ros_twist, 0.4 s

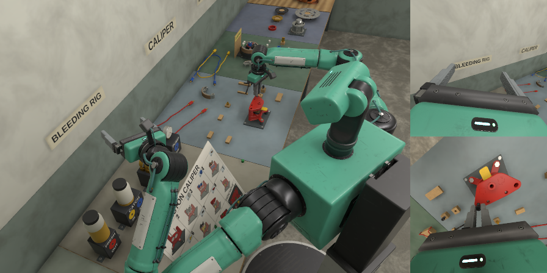R 669 -303 124, 0 -1 -100, -18 98 -1, 11. L 444 438 499, 99 9 -7, 7 -97 -22, 110. Base. Camera -224 613 1099, 59 -39 -71, -60 -80 -6

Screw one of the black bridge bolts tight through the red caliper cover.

right_twist: {linear: {x: 0.001, y: -0.002, z: -0.023}, angular: {x: 0.00, y: 0.00, z: 0.00}}
right_gripper: {position: 0.000}
left_twist: {linear: {x: 0.000, y: 0.000, z: 0.000}, angular: {x: 0.00, y: 0.00, z: 0.00}}
left_gripper: {position: 0.110}
cmd_vel: {linear: {x: 0.000, y: 0.000}, angular: {z: 0.000}}
